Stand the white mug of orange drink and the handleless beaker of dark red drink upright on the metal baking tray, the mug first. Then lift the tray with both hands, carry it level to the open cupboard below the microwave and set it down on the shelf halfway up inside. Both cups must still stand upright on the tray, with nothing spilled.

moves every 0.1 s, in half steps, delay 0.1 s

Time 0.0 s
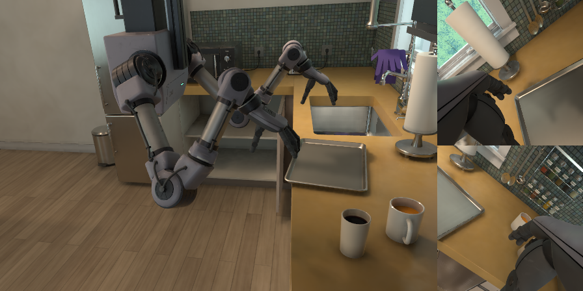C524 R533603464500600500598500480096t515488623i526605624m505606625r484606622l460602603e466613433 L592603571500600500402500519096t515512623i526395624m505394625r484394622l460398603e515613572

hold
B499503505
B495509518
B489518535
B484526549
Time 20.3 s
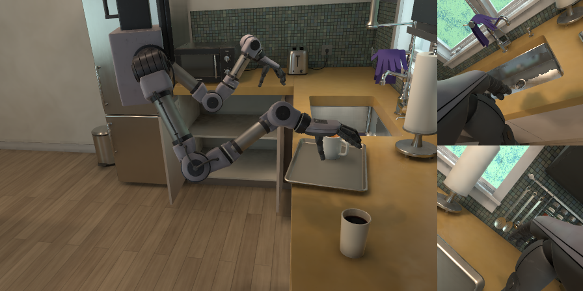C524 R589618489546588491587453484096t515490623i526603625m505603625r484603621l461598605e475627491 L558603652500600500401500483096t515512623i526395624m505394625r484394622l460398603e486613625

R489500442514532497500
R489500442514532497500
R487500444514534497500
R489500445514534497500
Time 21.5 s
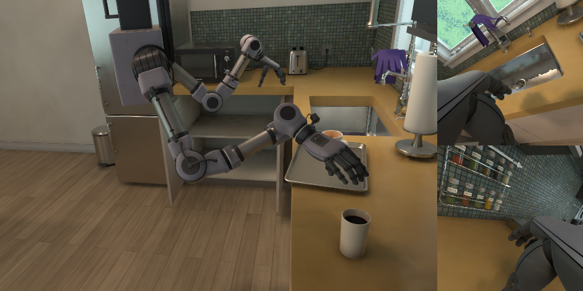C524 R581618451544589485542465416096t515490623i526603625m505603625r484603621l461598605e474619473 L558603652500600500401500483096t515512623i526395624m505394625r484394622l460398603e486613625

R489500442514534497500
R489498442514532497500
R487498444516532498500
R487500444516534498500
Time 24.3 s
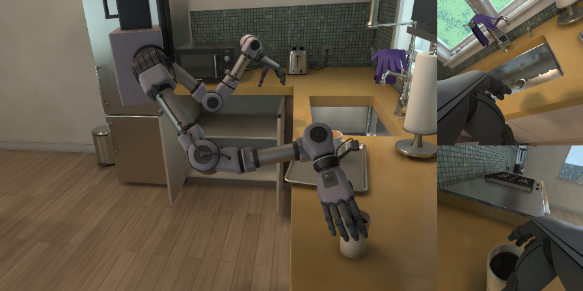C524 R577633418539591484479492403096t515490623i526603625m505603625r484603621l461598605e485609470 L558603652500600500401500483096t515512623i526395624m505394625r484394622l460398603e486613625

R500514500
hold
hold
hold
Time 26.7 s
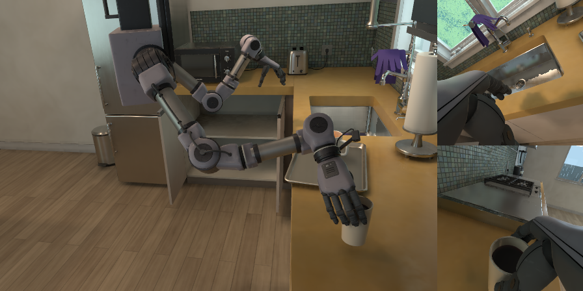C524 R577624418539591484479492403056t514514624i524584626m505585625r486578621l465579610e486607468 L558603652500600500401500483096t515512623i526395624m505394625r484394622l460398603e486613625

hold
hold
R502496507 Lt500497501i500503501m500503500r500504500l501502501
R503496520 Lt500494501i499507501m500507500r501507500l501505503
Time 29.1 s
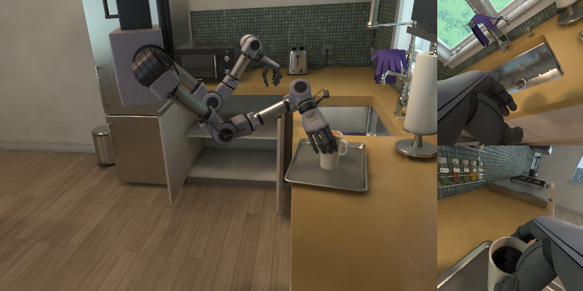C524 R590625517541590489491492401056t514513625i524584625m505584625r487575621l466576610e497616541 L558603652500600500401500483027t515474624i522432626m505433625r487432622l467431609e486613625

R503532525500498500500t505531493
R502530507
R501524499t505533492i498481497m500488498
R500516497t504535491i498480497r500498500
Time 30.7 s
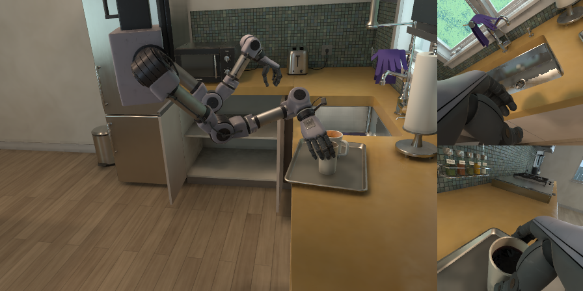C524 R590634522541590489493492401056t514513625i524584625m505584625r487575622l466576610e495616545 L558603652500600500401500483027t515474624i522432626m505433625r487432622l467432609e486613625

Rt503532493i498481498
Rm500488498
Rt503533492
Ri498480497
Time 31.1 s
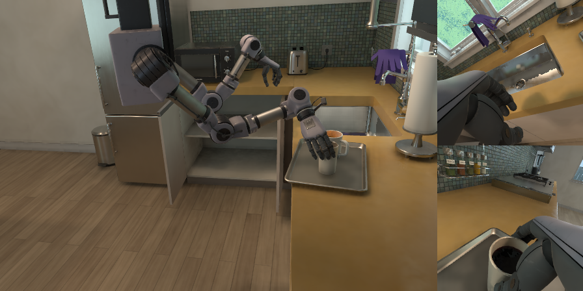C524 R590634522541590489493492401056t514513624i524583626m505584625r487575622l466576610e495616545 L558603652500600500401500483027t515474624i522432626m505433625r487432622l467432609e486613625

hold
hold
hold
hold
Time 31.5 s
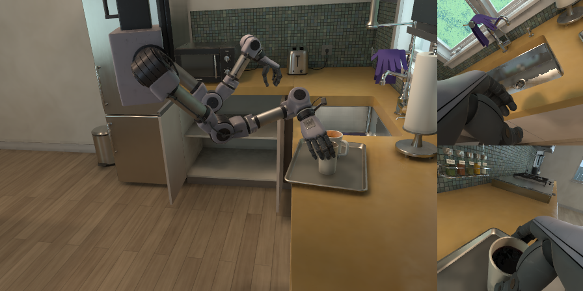C524 R590634522541590489493492401056t514513624i524583626m505584625r487575622l466576610e495616545 L558603652500600500401500483027t515474624i522432626m505433625r487432622l467432609e486613625

hold
hold
Rt503532493i498481497
hold
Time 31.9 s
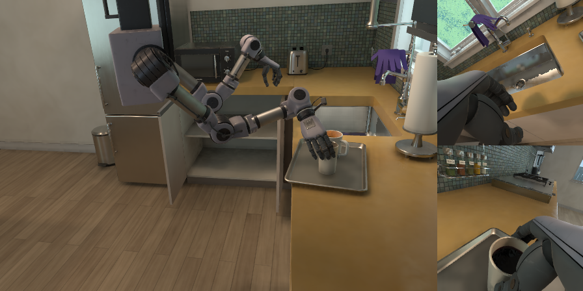C524 R590634522541590489493492401056t514513624i524583625m505584625r487575622l466576610e495616545 L558603652500600500401500483027t515474624i522432626m505433625r487432622l467432609e486613625

hold
hold
Rt503531493i499482498m500489498
hold
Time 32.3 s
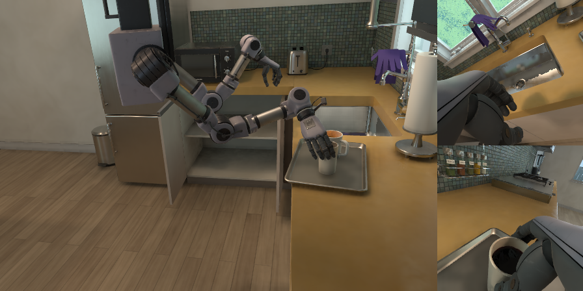C524 R590634522541590489493492401056t513513624i524583625m505584625r487575622l466576610e495616545 L558603652500600500401500483027t515474624i522432626m505433625r487432622l467432609e486613625

hold
hold
hold
hold
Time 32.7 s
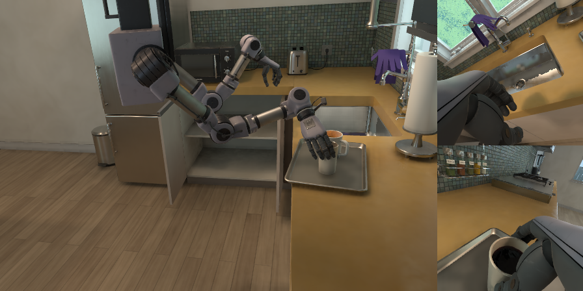C524 R590634522541590489493492401056t513513624i524583625m505584625r487575622l466576610e495616545 L558603652500600500401500483027t515474624i522432626m505433625r487432622l467432609e486613625

hold
hold
hold
hold
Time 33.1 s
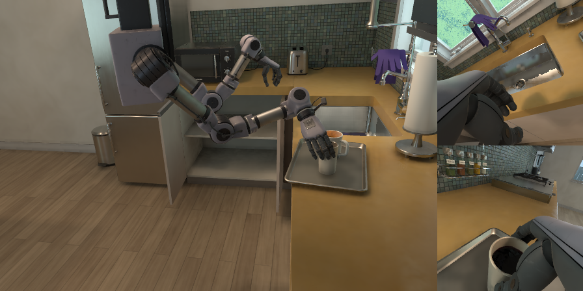C524 R590634522541590489493492401056t513513624i524583625m505584625r487575622l466576610e495616545 L558603652500600500401500483027t515474624i522432626m505433625r487432622l467432609e486613625

hold
hold
hold
hold
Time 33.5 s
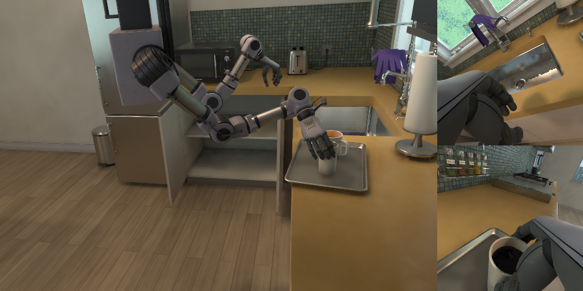C524 R590634522541590489493492401056t513513624i524583625m505584625r487575622l466576610e495616545 L558603652500600500401500483027t515474624i522432626m505433625r487432622l467432609e486613625

hold
hold
hold
hold
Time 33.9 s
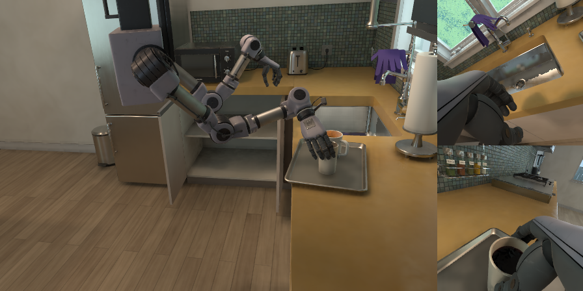C524 R590634522541590489493492401056t513513624i524583625m505584625r487575622l466576610e495616545 L558603652500600500401500483027t515474624i522432626m505433625r487432622l467432609e486613625

hold
hold
hold
hold
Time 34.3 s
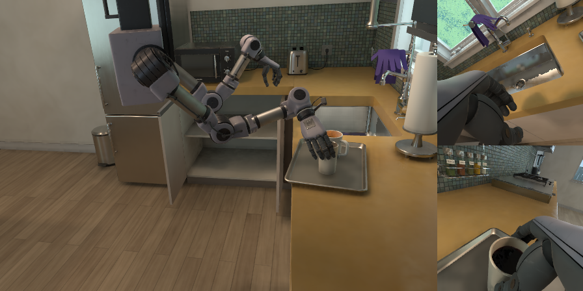C524 R590634522541590489493492401056t513513624i524583625m505584625r487575622l466576610e495616545 L558603652500600500401500483027t515474624i522432626m505433625r487432622l467432609e486613625

hold
hold
Rt503530494
R500500500t503525496i499486499m500492499r500501500l500502500
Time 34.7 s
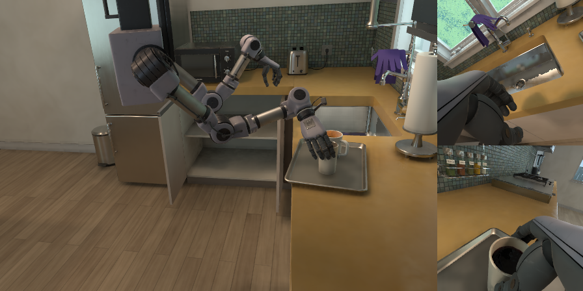C524 R590634522541590489493492401056t513513624i524583625m505584625r487575622l466576610e495616545 L558603652500600500401500483027t515474624i522432626m505433625r487432622l467432609e486613625

Rt502508500i500498501m500501500r499509501l498510500
Rt501489501i501510501m500510500r499513501l497515498
Rt501484500i501512500m500512500r498520500l497514497
Rt501482499i501512499m500511500
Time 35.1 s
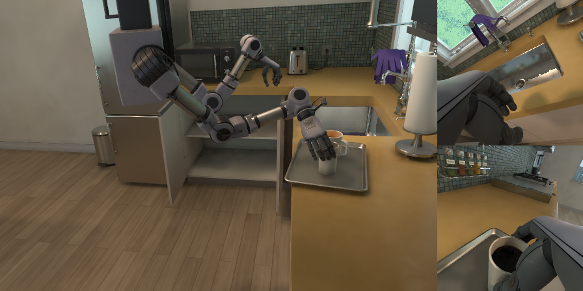C524 R590634522541590489493492401067t515508626i524590627m505590626r486586623l463588609e495616545 L558603652500600500401500483027t515474624i522432626m505433625r487432622l467432609e486613625

Rt500491499m500505500
Rt500498499i500501499
R500498500t500501500
R500492500
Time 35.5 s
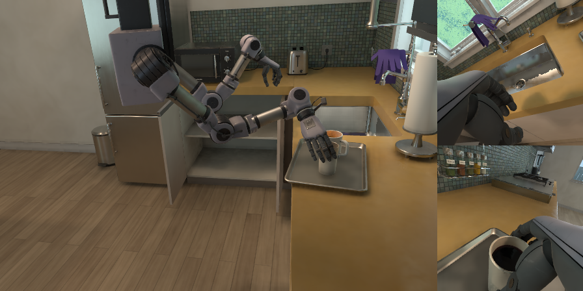C524 R590634522541590489493492401087t515496624i525598625m505598626r485597622l462593607e495616545 L558603652500600500401500483027t515474624i522432626m505433625r487432622l467432609e486613625

R500480500
R500460500
R501438501
R500426500
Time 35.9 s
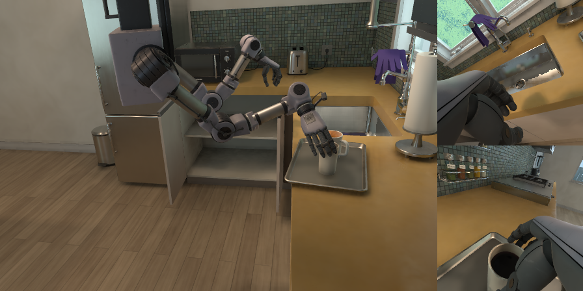C524 R590628522541590489493492401086t515496624i525597625m505598626r485597622l462593607e496615545 L558603652500600500401500483027t515474624i522432626m505433625r487432622l467432609e486613625

R501424499
R500436500
R500460500
R500478500
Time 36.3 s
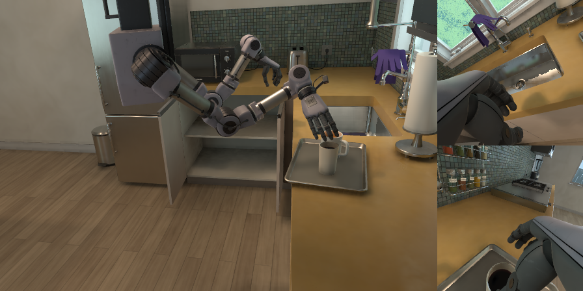C524 R590613522541590490493492401086t515496624i525597625m505598626r485597622l462593607e500610547 L558603652500600500401500483027t515474624i522432626m505433625r487432622l467432609e486613625

R500492500
hold
hold
hold
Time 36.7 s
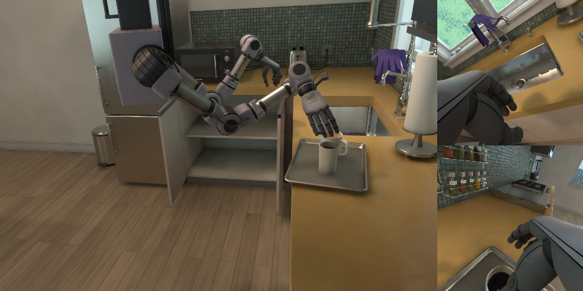C524 R590611522541590489493492401086t515496624i525597625m505598626r485597622l462593607e501609547 L558603652500600500401500483027t515474624i522432626m505433625r487432622l467432609e486613625

B501501496
B503504485
B507509471
B510514457
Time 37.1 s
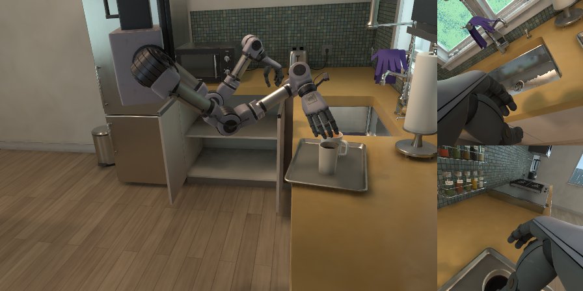C524 R589611518541590488490492401086t515496624i525597625m505598626r485597622l462593607e501609546 L561603649500600500401500486027t515474624i522432626m505433625r487432622l467432609e487613625

B513518446
B515520438
B517522431
B517523428
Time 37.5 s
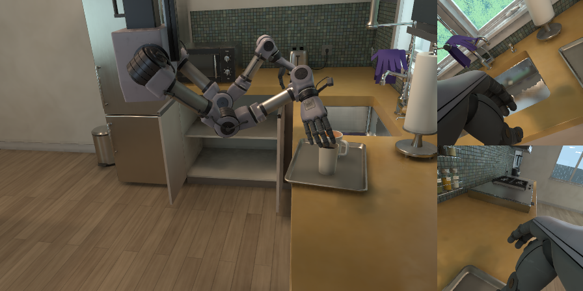C524 R582611499538590481473492404086t515496624i525597625m505598626r485597622l462593607e501609542 L577603633500600500400500503027t515474624i522432626m505433625r487432622l467432609e499613622

B517522429
B516521433
B515519440
B513517448
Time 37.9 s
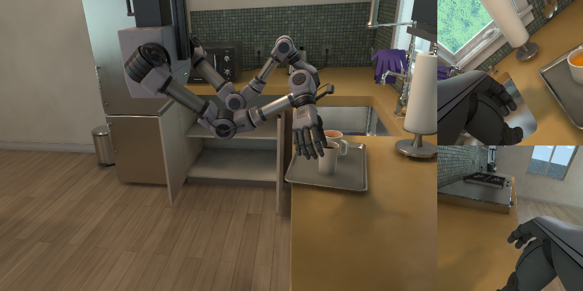C524 R569611478534590474453492412086t515496625i525597625m505598626r485597622l462593607e499609537 L593603610500600500403500525027t515474624i522432626m505433625r487432622l467432609e514613616

B509512461
B506508474
B502503489
hold
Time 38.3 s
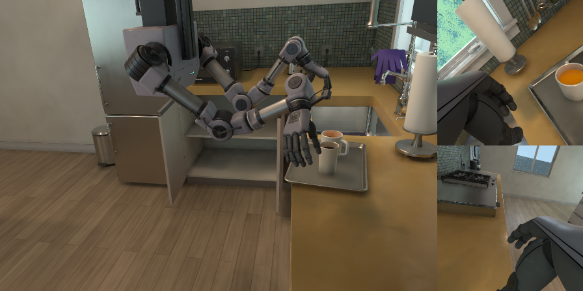C524 R561611468531590470444492418086t515496625i525597625m505598626r485597622l462593607e497609534 L599603597500600500406500535027t515474624i522432626m505433625r487432622l467432609e523613610

hold
hold
hold
R500502500 L500502500
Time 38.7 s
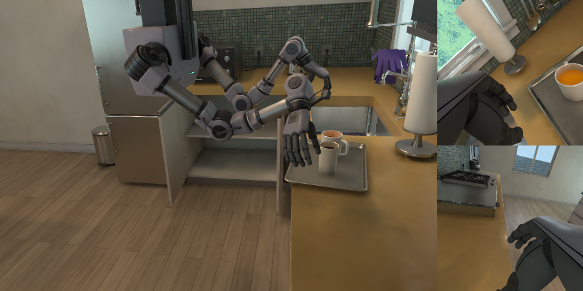C524 R561611468530590470444492418086t515496625i525597625m505598626r485597622l462593607e497609534 L599603597500600500406500535027t515474624i522432626m505433625r487432622l467432609e523613610

R500514500e500514500 L500514500e500514500
R500530500e500532500 L500530500e500530500
R499544501e500542500 L500544500e499542501
R500552500e496546502 L500552500e496546502
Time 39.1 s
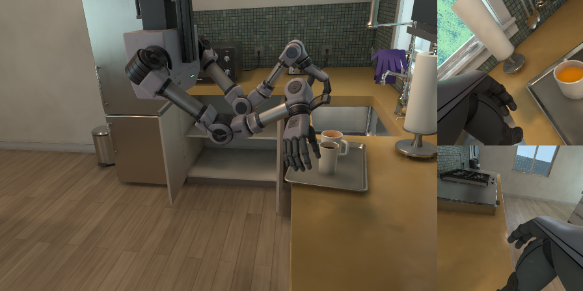C524 R561616468530590470444492418086t515496625i525597625m505598626r485597622l462593607e497612534 L599607597500600500406500535027t515474624i522432626m505433625r487432622l467432609e523616610

R500550500e497544500 L500550500e496546502
R499542499e500542500 L500544500e499542499
R500536500e501540499 L500538500e501540499
R500528500e504536498 L500528500e506536497
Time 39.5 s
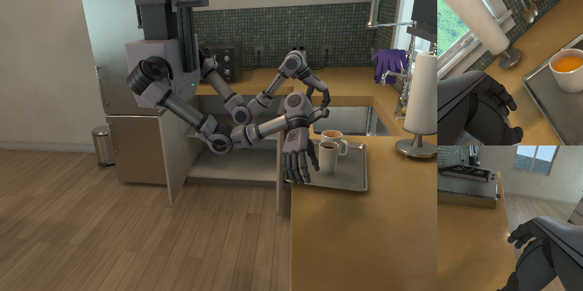C524 R561626468530590470444492418086t515496625i525597625m505598626r485597622l462593607e496622534 L599618597500600500406500535027t515474624i522432626m505433625r487432622l467432609e522626610

R500514500e504522498 L500514500e506520497
L500502500
hold
hold
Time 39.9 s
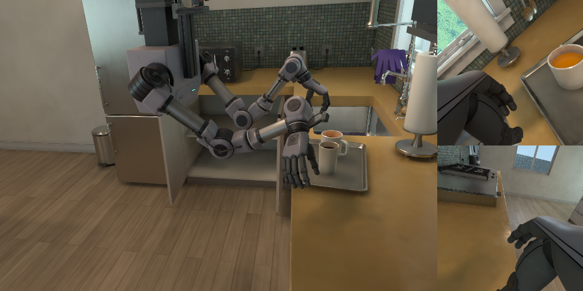C524 R561629468530590470444492418086t515496625i525597625m505598626r485597622l462593607e497627534 L599620597500600500406500535027t515474624i522432626m505433625r487432622l467432609e523631610

hold
Rt500501500i500497501l502492502 L501502499500496500500
Rt500504500i499493501m500496500r500497500l502489502 L504504496499490501500
Rt500508500i499491500m500493500r501493500l503487502 L507510493499482501500
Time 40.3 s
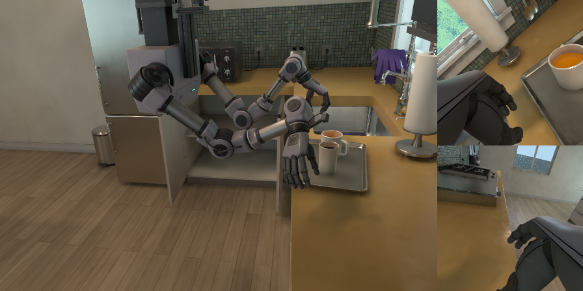C524 R561629468530590470444492418085t515497625i525596626m505598626r485597622l463589608e497627534 L599621597500600500405500533027t515474624i522432626m505433625r487432622l467432609e523631610

Rt500510500i499490500m500490500r501490500l502489500 L511512491497474503500
R503502503t500511500i499490500m500489500r501490500l502490500 L512514490497468503500
R506504506503498500500t500511500i499490500m500489500r501490500l502490500 L514516488497466503500
R509506508506498503500t500510500i499490500m500489500r501489500l501495500 L514518488497464503500
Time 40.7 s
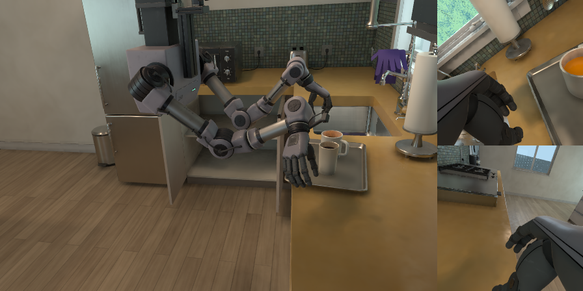C524 R562629468530591470444492418060t515509625i524582626m505585626r486585622l466574609e497627534 L601624594498600497401498513027t515474624i522432626m505433625r487432622l467432609e521630606

R512506511507498504500t500510500i499490500m500489500r501489499l501496500 L512518487497464503500
R516508515510498504500t500510500m500489500r501489499 L514516488497464503500
R520510519510496504500t500509500i499494500m500494500r500495500 L514516488497464506500
R522512521513496504500t500504500i500495500m500495500r500495500 L514516488496464504500
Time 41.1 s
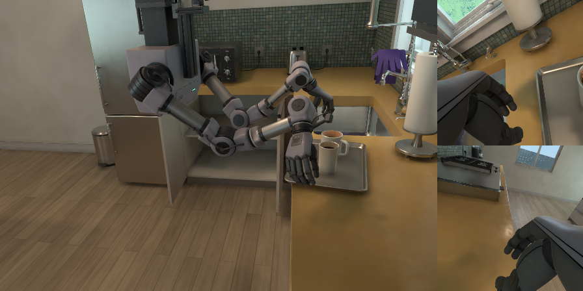C524 R564631471528593477445496416035t515522625i523571626m505571626r487572621l467569609e499625535 L604627592496600494401495485027t515474624i522432626m505433625r487432622l467432609e520628602

R520512519513496504500t500500499i500498499m500498499 L514516488497464503500
R520512519511496505500t500506499i500495499m500496499r500497500 L512516487497464503500
R522512521511496505500t500502500i500499500m500499500 L512518487497464503500
R522512521513496504500 L514516488497466503500
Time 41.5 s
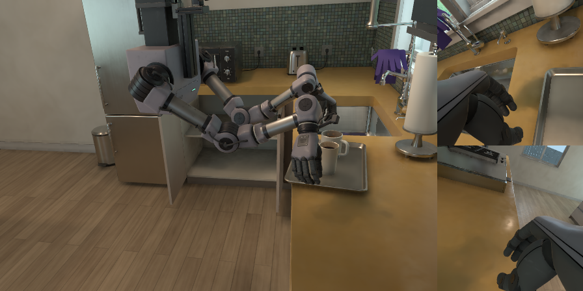C524 R569634476525596486448501414025t515527624i522566625m505567625r487568622l467568609e502621535 L607631589496599490410492458027t515474624i522432626m505433625r487432622l467432609e521625599

R520512519513496504500i500502500 L512516490496466504500
R522512518510496504500i500501500 L512518490496464504500
R522512521511496505500 L514516488497464503500
R522512521513496504500 L514516488497464503500
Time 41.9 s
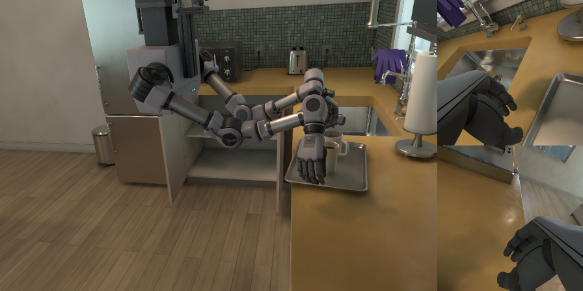C524 R574637481522597495451507413026t515526624i522567625m505567626r487568622l467568609e505617535 L610635586496599486425488435027t515474624i522432626m505433625r487432622l467432609e524622598

R520512519513496504500 L514516488496464504500
R520512519511496505500 L512516490496464504500
R523512519511496505500 L512516487496466504500
R523512519513496504500 L514516486496466504500
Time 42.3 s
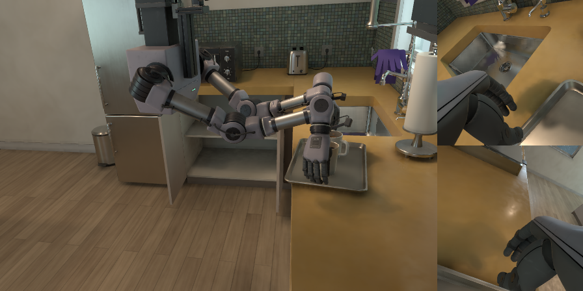C524 R578639486518598505453513413026t515526624i522567625m505567626r487568622l467568609e508612534 L613638583497598482445484418027t515474624i522432626m505433625r487432622l467432609e528616597

R520510519511496503500 L514516488497464503500
R517510517509496503500 L512514490497466503500
R513510512509496503500 L510512490497470503500
R509506508506498503500 L507510493497478503500
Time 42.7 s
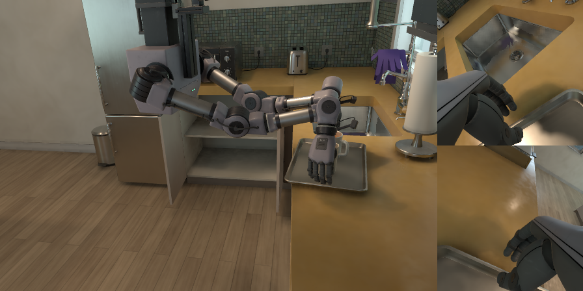C524 R583642490515598513455519413026t515526624i522567625m505567626r487568622l467568609e511606533 L616642581499598480469480407027t515474624i522432626m505433625r487432622l467432609e533608596

R506504506504498501500 L504506496499488501500
L501502501500494500500
R500500500500500500500 L500500500500498500500
hold
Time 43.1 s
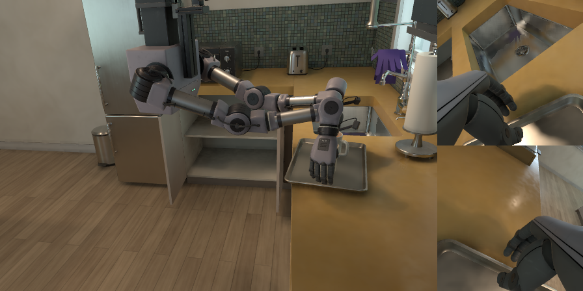C524 R584643491514598516456521413026t515526624i522567625m505567626r487568622l467568609e512604533 L617643580500598479478479405027t515474624i522432626m505433625r487432622l467432609e536603596

hold
R501506499 L501506501
R501512499 L503514500500502500500
R500522497500502500500 L503522500
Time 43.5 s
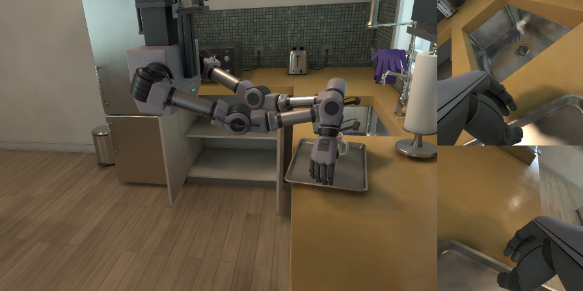C524 R584644491514598516455520413026t515526624i522567625m505567626r487568622l467568609e512603533 L617644580500598479477479405027t515474624i522432626m505433625r487432622l467432609e536603596

R498530496 L503530500
R499532499 L501530501
R500526500 L500526500
R500520500 L500520500
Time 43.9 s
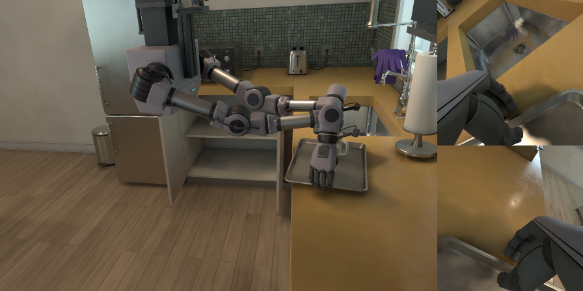C524 R584650491514598516455520413026t515526624i522567625m505567626r487568622l467568609e511604532 L618650580500598479477479405027t515474624i522432626m505433625r487432622l467432609e536603596

R500514500 L500514500
R500510500
R499508501503500500500
L497510497499502501500
